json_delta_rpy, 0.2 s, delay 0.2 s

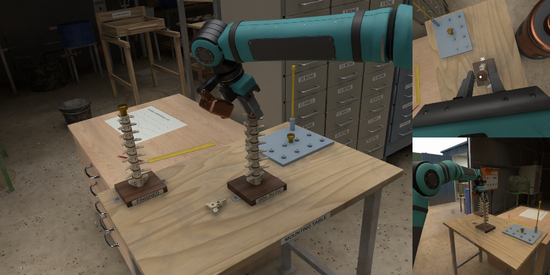R 840 15 247, -16 -44 -89, -94 35 0, 33. Camera 338 740 605, 62 -66 -43, -76 -65 -10

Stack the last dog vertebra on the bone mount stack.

{"arm": {"position": {"x": 13.0, "y": 28.3, "z": -8.1}, "rotation": {"roll": 5.2, "pitch": -2.2, "yaw": -10.8}, "grip": 0.26}}
